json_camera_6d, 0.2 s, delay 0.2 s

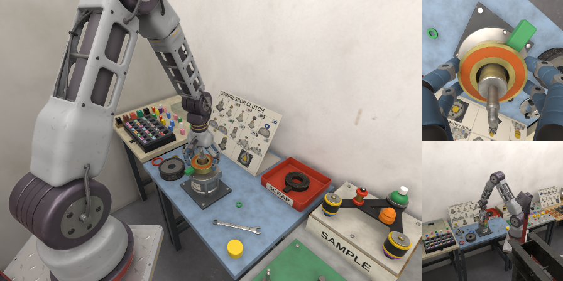R -32 81 877, 5 82 57, -95 -14 29, 82, tips 19 -49 147, 18 49 147, -18 49 147, -18 -49 147. Base. Camera 709, -6 -82 -56
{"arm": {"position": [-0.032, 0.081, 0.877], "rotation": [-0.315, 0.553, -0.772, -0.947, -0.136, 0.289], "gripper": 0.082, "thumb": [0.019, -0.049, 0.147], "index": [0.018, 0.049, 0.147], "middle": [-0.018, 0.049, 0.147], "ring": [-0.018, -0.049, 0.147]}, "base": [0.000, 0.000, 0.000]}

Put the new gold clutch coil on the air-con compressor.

{"arm": {"position": [-0.030, 0.096, 0.887], "rotation": [-0.316, 0.554, -0.770, -0.947, -0.135, 0.292], "gripper": 0.067, "thumb": [0.018, -0.026, 0.145], "index": [0.018, 0.013, 0.141], "middle": [-0.018, 0.014, 0.142], "ring": [-0.018, -0.012, 0.141]}, "base": [0.000, 0.000, 0.000]}
